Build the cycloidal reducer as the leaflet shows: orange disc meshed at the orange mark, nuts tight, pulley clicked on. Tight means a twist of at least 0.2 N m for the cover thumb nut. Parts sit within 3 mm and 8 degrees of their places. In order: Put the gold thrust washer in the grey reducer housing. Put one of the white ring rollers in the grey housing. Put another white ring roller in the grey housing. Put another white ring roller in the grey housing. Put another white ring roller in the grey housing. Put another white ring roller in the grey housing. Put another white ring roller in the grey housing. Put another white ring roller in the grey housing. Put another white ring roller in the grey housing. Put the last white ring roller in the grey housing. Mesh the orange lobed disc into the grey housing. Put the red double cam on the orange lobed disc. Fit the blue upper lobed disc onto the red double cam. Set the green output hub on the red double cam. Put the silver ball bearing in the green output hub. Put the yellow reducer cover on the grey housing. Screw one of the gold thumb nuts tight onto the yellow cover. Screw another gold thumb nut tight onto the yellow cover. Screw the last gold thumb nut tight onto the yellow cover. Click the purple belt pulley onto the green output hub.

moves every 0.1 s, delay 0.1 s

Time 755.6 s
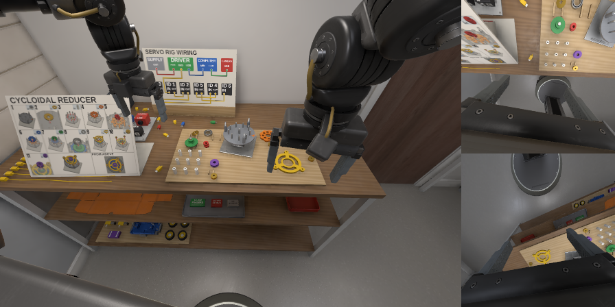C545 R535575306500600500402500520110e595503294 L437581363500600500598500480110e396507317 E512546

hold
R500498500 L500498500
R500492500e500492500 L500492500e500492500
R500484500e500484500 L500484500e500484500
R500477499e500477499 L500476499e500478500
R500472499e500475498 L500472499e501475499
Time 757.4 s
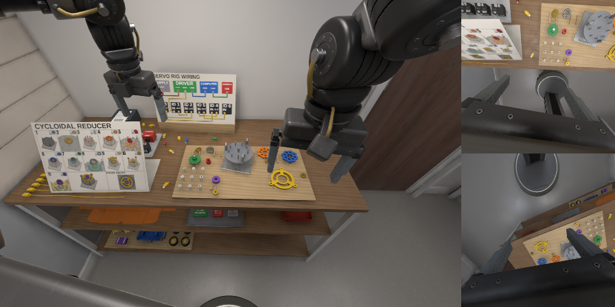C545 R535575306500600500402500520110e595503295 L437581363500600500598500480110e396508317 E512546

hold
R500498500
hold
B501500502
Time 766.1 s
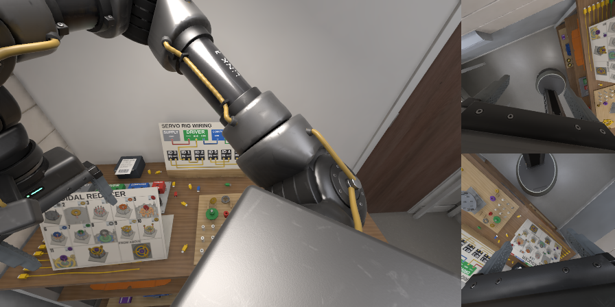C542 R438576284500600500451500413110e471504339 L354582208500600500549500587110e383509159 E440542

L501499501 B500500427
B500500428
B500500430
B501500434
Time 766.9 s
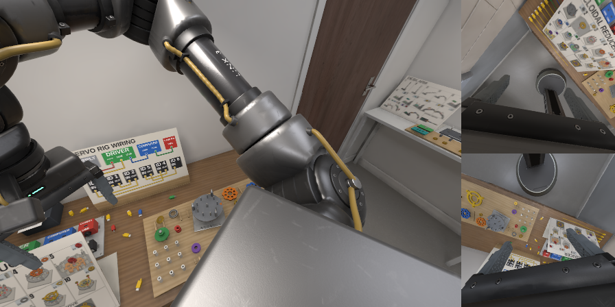C542 R438576284500600500451500413110e469504338 L354582208500600500549500587110e384509156 E440542

L501500496
L500500496
R499500498
hold
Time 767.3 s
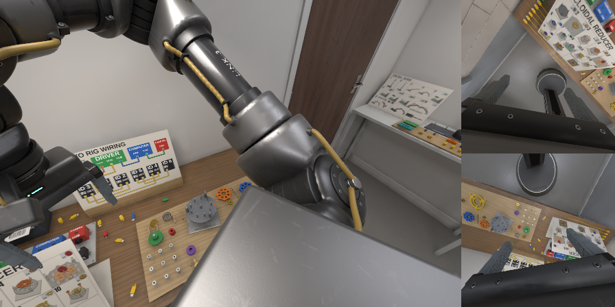C542 R438576284500600500451500413110e467504338 L354582208500600500549500587110e385509156 E440542

hold
hold
hold
hold
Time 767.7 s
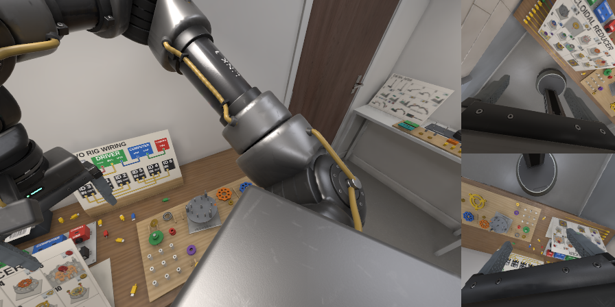C542 R437576284500600500451500413110e467504338 L354582208500600500549500587110e385509155 E440542

hold
hold
hold
R502508505500505500500e503500504
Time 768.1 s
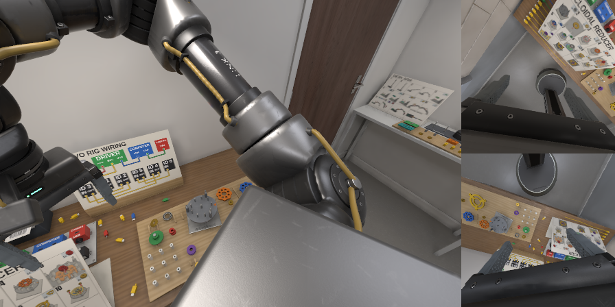C542 R437576284500600500451500413110e467504338 L354582208500600500549500587110e385509155 E440542

R505519510500512500500e507500508
R508535517500522500500e511501513
R511546523500530500500e513501514
R513553527500535500500e508510518
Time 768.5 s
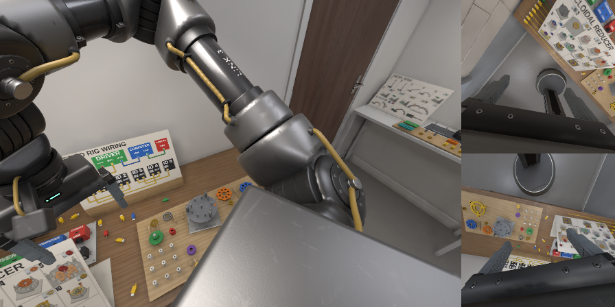C542 R439586289500600500433500425110e471504342 L354582208500600500549500587110e385509155 E440542

R514555528500536500500e501524523
R514557528499537500500e498537527
R513556528500536501500
R513557528500537501500
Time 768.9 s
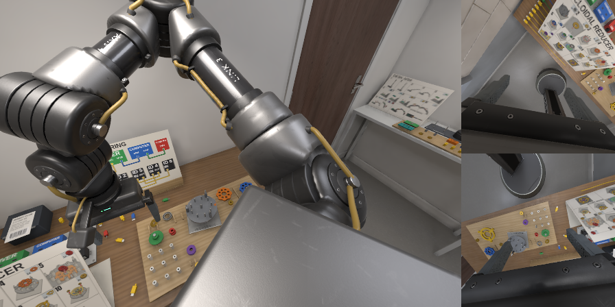C542 R445609300500600500405500468110e470518352 L354582208500600500549500587110e385509155 E440542

R513556528500536500500
R514556528500536500500
R514556528501537500500
R514553529501538500500
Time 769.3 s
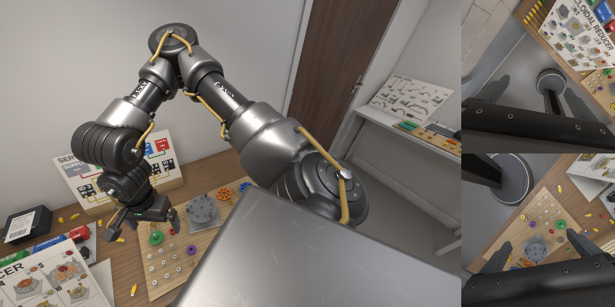C542 R450632312500600500402500519110e473538362 L354582208500600500549500587110e385509155 E440542

R515547531500540500500
R516527534500543501500
R517504536501546501500
R517484537501547500500
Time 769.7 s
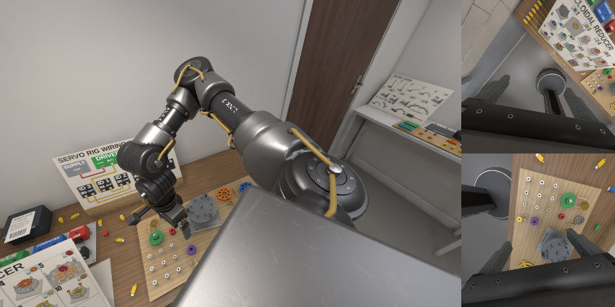C542 R456648325500600500429500570110e485549372 L354582208500600500549500587110e385509155 E440542

R517473535500547500500
R517467535500548500500e548476514
R517466537500548500500e547473509
R517467537500547500500e546477506
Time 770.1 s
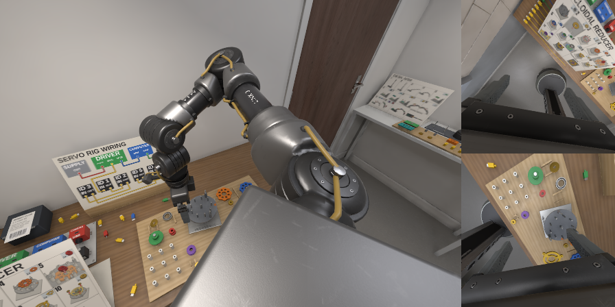C542 R463635342500600500497500600110e505540378 L354582208500600500549500587110e385509155 E440542

R517468536500547500500e546484505
R517470534500545499500e541488503
R515473531501541499500
R511479523501531499500
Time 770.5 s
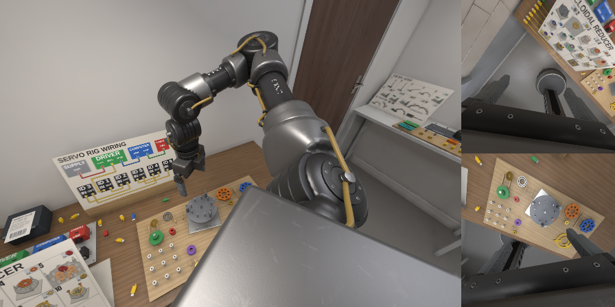C542 R470623356500600499557501582110e522535380 L354582208500600500549500587110e385509155 E440542

R506486515501519500500
R502493507500509500500
hold
R500500500
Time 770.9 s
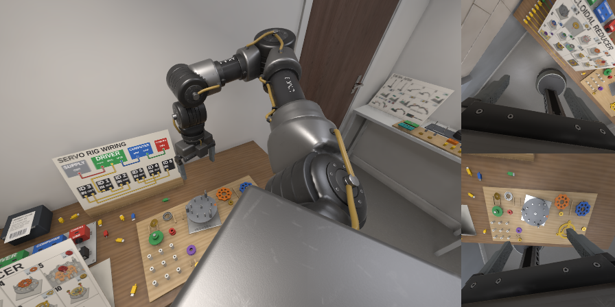C542 R471619360499600500571501571110e526534380 L354582208500600500549500587110e385509155 E440542

hold
hold
R500502500 L500502500
R500509500e498507500 L500509500e500509500
